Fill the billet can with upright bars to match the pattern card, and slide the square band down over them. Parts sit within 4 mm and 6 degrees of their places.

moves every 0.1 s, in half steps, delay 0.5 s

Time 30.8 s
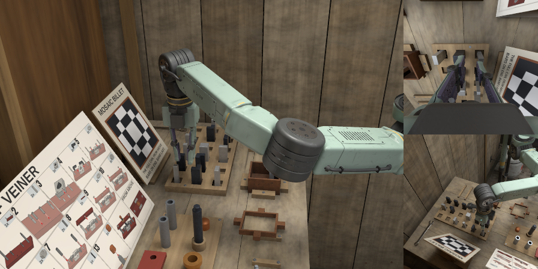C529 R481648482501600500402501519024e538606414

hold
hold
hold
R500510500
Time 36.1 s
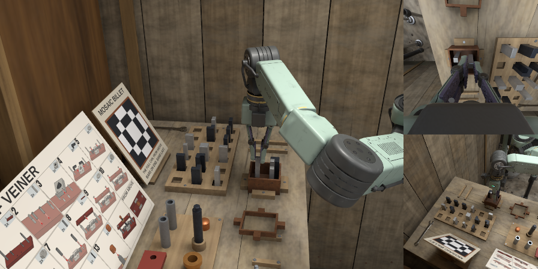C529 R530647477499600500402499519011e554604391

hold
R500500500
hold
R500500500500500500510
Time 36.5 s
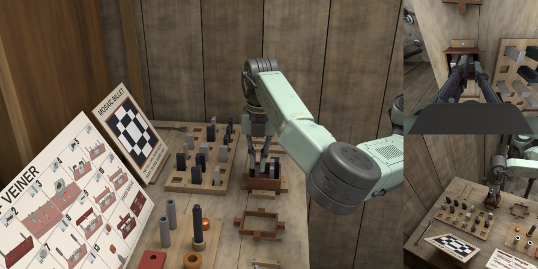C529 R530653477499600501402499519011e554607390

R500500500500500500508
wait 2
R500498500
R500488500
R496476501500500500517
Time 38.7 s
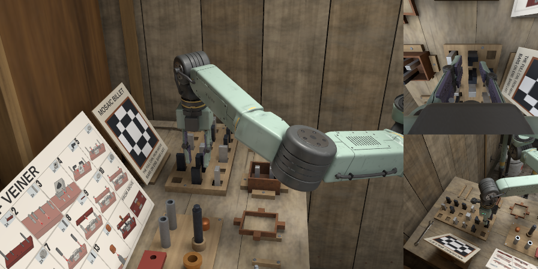C529 R490649480501600500402500519036e541607407

hold
R500510500500498500500
R501518498500496500495
R501518498
R500512500
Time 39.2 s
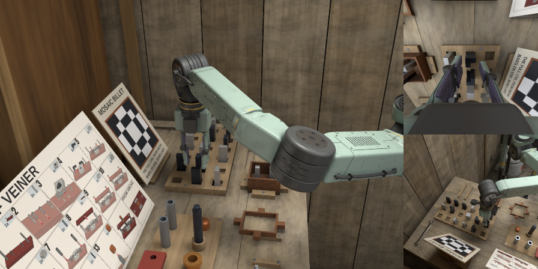C529 R490650480500600500402500519036e541607407

hold
hold
R500500500500500500469
hold
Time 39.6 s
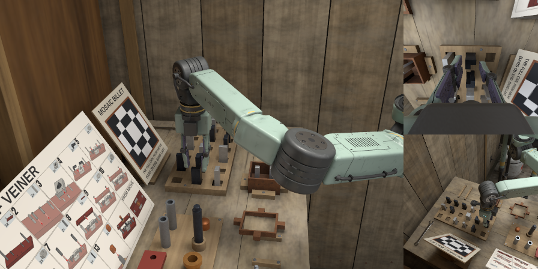C529 R490653480500600500402500517034e541608407

hold
hold
hold
hold
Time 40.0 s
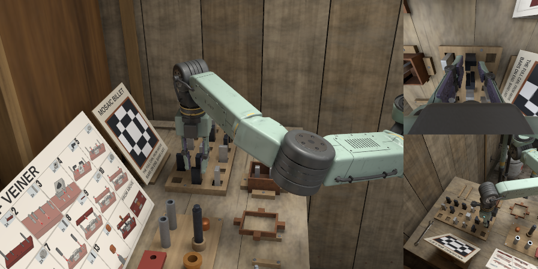C529 R490654480500600500402500517030e541609407

R500498500
R500488500
R500470500
R503446499
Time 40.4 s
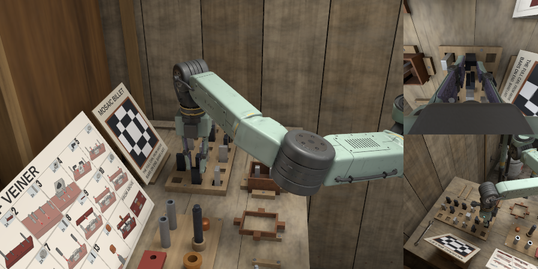C529 R490654480500600500402500517024e541609407

R509430499
R524430497
R541440497
R561460493498502499500
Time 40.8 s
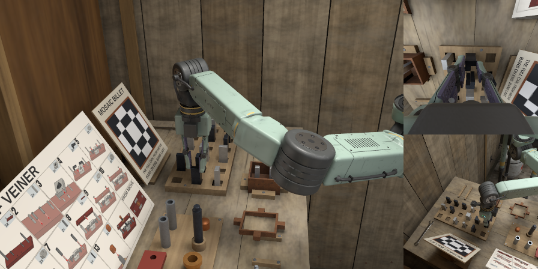C529 R490652480500600500402500517024e541609407

R577476489
R592490488
R601498487
R607500487
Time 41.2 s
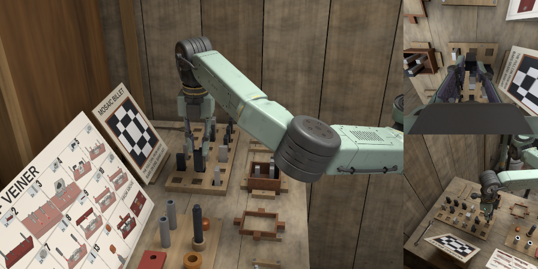C529 R493639479500600500402499517024e542602408

R605500488
R599502488
R590504489501502496500
R568506493
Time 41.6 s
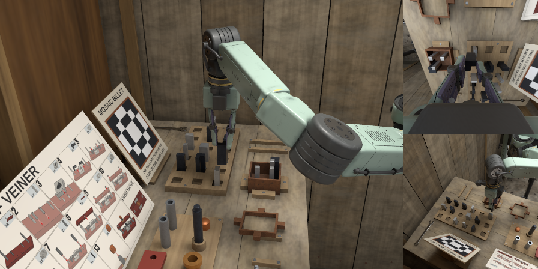C529 R510635477499600500402499518024e548599401

R544508495501500498500
R524508497
R513508498
hold
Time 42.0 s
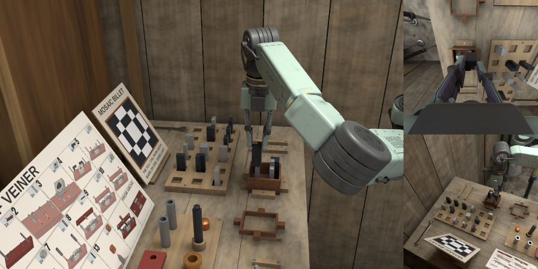C529 R532635474499600500402499518024e556598392

hold
hold
R500500500
hold
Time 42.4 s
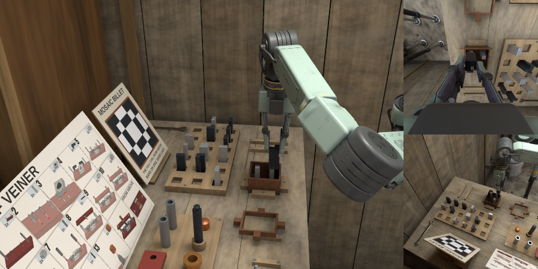C529 R540637473500600500402500519024e560599388

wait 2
R500500500
R500502500500502500500
R500506500
R500512500
R500520500
R500526500
R500534500
